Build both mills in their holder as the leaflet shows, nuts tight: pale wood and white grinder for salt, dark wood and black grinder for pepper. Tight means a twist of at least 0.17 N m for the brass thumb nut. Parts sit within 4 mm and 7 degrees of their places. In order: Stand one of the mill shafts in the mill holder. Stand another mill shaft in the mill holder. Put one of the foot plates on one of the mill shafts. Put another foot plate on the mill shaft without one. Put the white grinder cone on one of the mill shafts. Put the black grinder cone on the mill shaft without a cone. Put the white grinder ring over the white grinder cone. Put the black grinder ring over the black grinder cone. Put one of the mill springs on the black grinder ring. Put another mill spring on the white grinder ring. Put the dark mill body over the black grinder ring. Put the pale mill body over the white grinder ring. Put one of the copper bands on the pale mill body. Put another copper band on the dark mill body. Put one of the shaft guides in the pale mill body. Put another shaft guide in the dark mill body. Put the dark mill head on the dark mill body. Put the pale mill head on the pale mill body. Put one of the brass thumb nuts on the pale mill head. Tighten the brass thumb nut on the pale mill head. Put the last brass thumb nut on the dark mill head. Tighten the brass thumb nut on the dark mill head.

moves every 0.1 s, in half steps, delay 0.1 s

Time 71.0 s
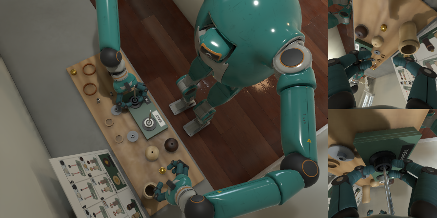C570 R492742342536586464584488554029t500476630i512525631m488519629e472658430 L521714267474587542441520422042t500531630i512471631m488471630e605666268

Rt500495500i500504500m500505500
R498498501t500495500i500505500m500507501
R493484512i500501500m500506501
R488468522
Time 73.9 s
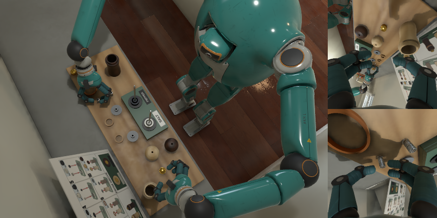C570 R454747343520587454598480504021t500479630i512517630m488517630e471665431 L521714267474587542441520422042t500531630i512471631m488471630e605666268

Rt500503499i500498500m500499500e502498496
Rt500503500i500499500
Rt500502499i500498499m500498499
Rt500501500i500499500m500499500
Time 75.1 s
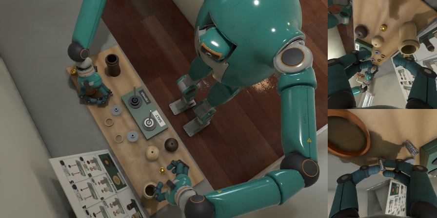C570 R454748343520587454598480503006t500486629i512511631m488506631e472665431 L521714267474587542441520422042t500531630i512471631m488471630e605666268

Rt500505498i500495498m500500498
hold
Rm500499499
Rm500499500
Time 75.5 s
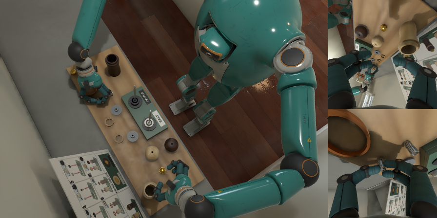C570 R454748343520587454598480503003t500487629i512510631m488505629e472665431 L521714267474587542441520422042t500531630i512471631m488471630e605666268

Ri500495498
hold
Rt500504498
R500498500
R500492500
R500484500
R500478500
R500474500500498500500
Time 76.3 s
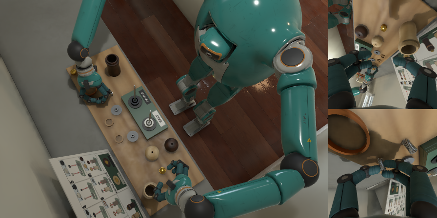C570 R454745343520587454598480503003t500488629i512510631m488505629e471663432 L521714267474587542441520422042t500531630i512471631m488471630e605666268

R503468501500494500500
R509460499499490498500e499476503
R519440500500480500500
R531422499500472500500
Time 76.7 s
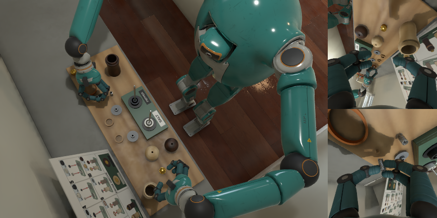C570 R456737343523586455597479509003t500488629i512510631m488505629e471658432 L521714267474587542441521422042t500531630i512471631m488471630e605666268

R541408497500468500500
R551410498502466499500e508454497
R557412499502466499500e508450495
R563418497500466500500e510456493
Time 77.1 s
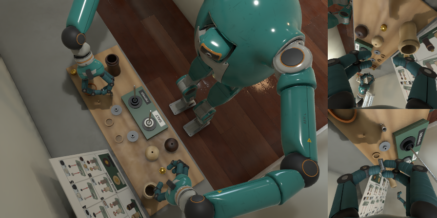C570 R464720343531587461593480530003t500488629i512510631m488505629e472651433 L521714267474587542441520422042t500531630i512471631m488471630e605666268

R573424498500464500500e510462493
R577430497500466500500e512464490
R580452498502468499500e510476486
R576464496499472498500e508480487
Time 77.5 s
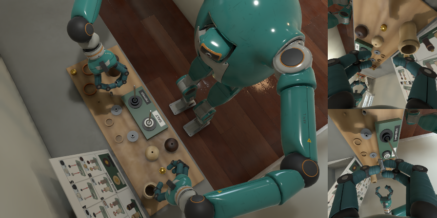C570 R481702343541587472581480555003t500488629i512510631m488505629e475640431 L521714267474587542441521422042t500531630i512471631m488471630e605666268

R557486499501480497500
R535496499500488500500
R516498499500494500500
R507500500
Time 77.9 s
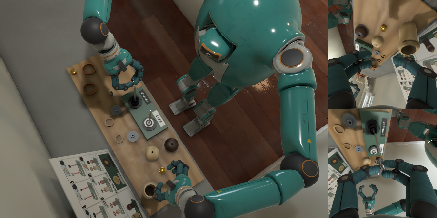C570 R492699342544587477573480565003t500488629i512510631m488505629e476639429 L521714267474587542441521422042t500531630i512471631m488471630e605666268

hold
hold
hold
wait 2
R498508501497498499500
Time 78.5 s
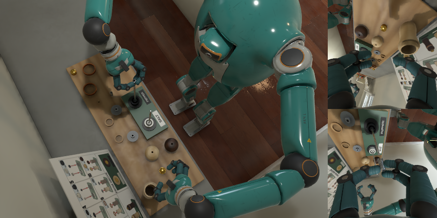C570 R493699342545586478573479565003t500488629i512510631m488505629e476639429 L521714267474587542441520422042t500531630i512471631m488471630e605666268

R498516501496498498500
R498520501
R500520500
R500520500
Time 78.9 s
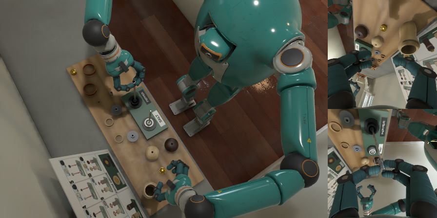C570 R493702343546586477572480566003t500488629i512510631m488505629e475641430 L521714267474587542441520422042t500531630i512471631m488471630e605666268

R500524500
R500540500e498512497
R500558500e496520493
R499568498e496532493
